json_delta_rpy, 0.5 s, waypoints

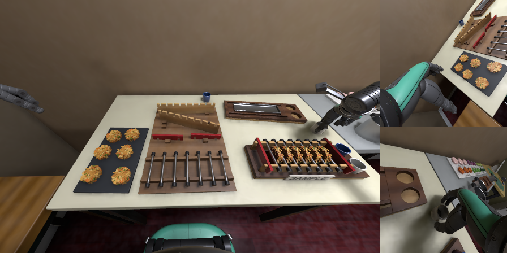R 484 -566 36, 0 -1 -100, 56 -83 1, 56, tips 15 12 124, 24 82 125, 6 82 125, -10 40 66, -22 39 60. L 346 394 220, 0 -1 -100, -90 43 0, 96, tips 15 12 123, 21 -106 124, 4 -106 125, -13 -107 122, -28 -104 102. Base. Camera 143 -3 423, 67 -2 -74, -3 -100 0

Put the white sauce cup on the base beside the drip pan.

{"right": {"position": {"x": 0.0, "y": -0.1, "z": 0.2}, "rotation": {"roll": -0.1, "pitch": -0.5, "yaw": 0.1}, "grip": 0.22, "thumb": {"thumb_x": 0.0, "thumb_y": 11.0, "thumb_z": 0.2}, "index": {"index_x": 0.1, "index_y": -10.1, "index_z": 0.1}, "middle": {"middle_x": 0.0, "middle_y": -9.2, "middle_z": -0.9}, "ring": {"ring_x": 0.0, "ring_y": 0.0, "ring_z": -1.0}, "little": {"little_x": 1.0, "little_y": 0.0, "little_z": -1.0}}, "left": {"position": {"x": -0.3, "y": -0.5, "z": 0.2}, "rotation": {"roll": 0.2, "pitch": -0.1, "yaw": 0.5}}}
